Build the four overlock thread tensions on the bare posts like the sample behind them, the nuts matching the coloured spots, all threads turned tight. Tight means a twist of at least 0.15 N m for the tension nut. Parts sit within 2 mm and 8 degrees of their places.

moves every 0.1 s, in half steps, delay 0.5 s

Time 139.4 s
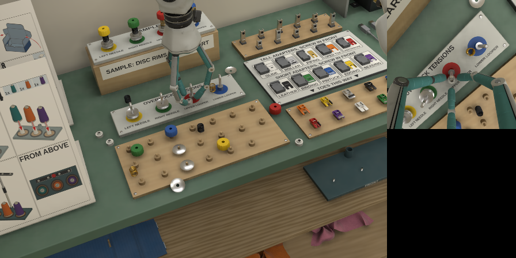C544 R481677456500600500560500420025t500481699i517510700m483510699e559560437

hold
Rt500501500
Rt500505500i496498500m504498500
hold
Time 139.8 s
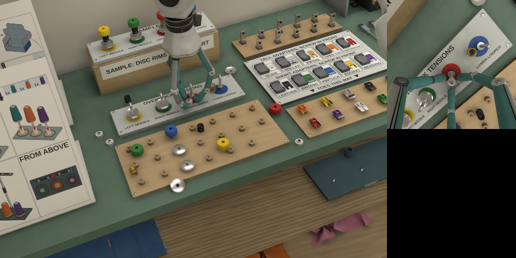C544 R481679456500600500559500420025t500481699i517509699m483510699e558561437

Rt500505500
Rt500505500i496498500m504498500
hold
Rt500505500i496498500m504498500
Rt500503499i497498499m503498499
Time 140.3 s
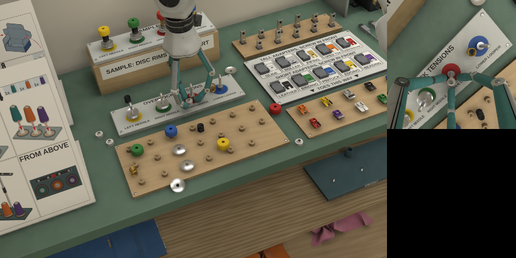C544 R481679456500600500559500420021t500484699i515509699m485508699e558562437

Rt500502499
R502498498
R502490498
R490474497
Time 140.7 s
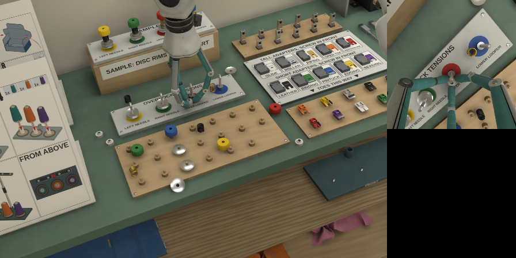C544 R481679456500600500559500420014t500488700i512507699m488507700e558562437

R475454493
R455440490
R437436486
R433448486
